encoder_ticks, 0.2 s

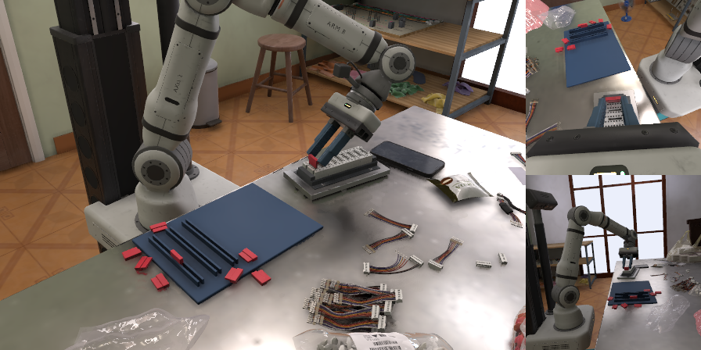R joints -38 13 104 -25 101 -32, 390 140 814, -20 -68 -70, -96 29 0, 27. Torso joints 158. Camera 871 -530 1271, -58 62 -52, 72 69 1
1617,2200,3233,1765,3195,1689,27,158

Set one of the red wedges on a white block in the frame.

1617,2204,3237,1766,3188,1692,0,158
